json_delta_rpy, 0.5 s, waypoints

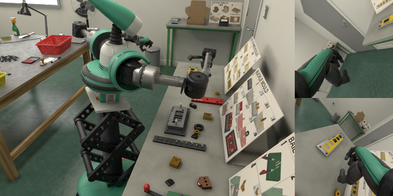R 589 -64 115, 18 5 -98, 46 88 12, 20, tips 17 23 106, 17 71 107, 7 44 74, -10 40 66, -22 39 60. L 442 468 128, 37 24 -90, -92 -4 -39, 14, tips 17 -27 106, 17 -67 108, 6 -44 74, -10 -40 66, -21 -39 60. Base. Camera -275 -1135 731, 35 79 -51, 91 -41 -1

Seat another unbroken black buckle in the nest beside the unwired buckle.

{"right": {"position": {"x": -63.9, "y": -186.1, "z": -1.9}, "rotation": {"roll": -5.1, "pitch": -0.9, "yaw": 8.8}, "thumb": {"thumb_x": -0.2, "thumb_y": 0.3, "thumb_z": 0.0}, "middle": {"middle_x": 0.0, "middle_y": -0.3, "middle_z": -0.4}, "ring": {"ring_x": 0.0, "ring_y": -0.7, "ring_z": -0.8}, "little": {"little_x": 0.2, "little_y": 0.0, "little_z": 0.0}}, "left": {"position": {"x": -0.1, "y": 0.0, "z": 0.1}, "thumb": {"thumb_x": 0.1, "thumb_y": 0.0, "thumb_z": 0.0}, "index": {"index_x": 0.0, "index_y": -0.6, "index_z": 0.1}, "middle": {"middle_x": 0.0, "middle_y": -0.1, "middle_z": -0.5}, "ring": {"ring_x": 0.0, "ring_y": -0.1, "ring_z": 0.0}, "little": {"little_x": 0.3, "little_y": 0.1, "little_z": 0.0}}}
